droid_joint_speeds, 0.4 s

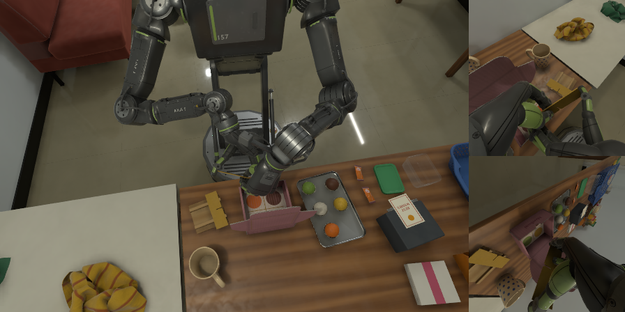R joints 51 26 -67 119 18 -78 -39, 502 -36 160, 84 -29 -47, 9 91 -42, 96, tips 15 -22 118, 21 116 119, 4 111 122, -13 114 118, -28 105 102. L joints 56 13 -42 84 59 -93 43, 505 -10 169, -47 -33 -82, -87 30 39, 0, tips 15 -43 123, 23 -54 125, 7 -54 124, -10 -40 61, -21 -40 55. Torso joints 421. Base. Camera 795 -14 876, -45 -3 -89, 5 100 -6

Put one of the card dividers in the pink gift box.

[0.00, 0.00, 0.00, 0.00, 0.00, 0.00, 0.00, 0.00, 0.003, 0.001, 0.000, 0.000, 0.002, -0.002, 0.000, 0.000, 0.000, -0.001, -0.003, 0.001, 0.000, 0.000, 0.000, 0.01, -0.01, 0.00, -0.01, 0.00, 0.00, 0.00, 1.00, 0.000, 0.000, 0.000, 0.000, 0.000, 0.000, 0.000, 0.000, 0.000, 0.000, -0.002, -0.009, -0.001, 0.001, -0.005, 0.000, 0.000, 0.000, 0.000]
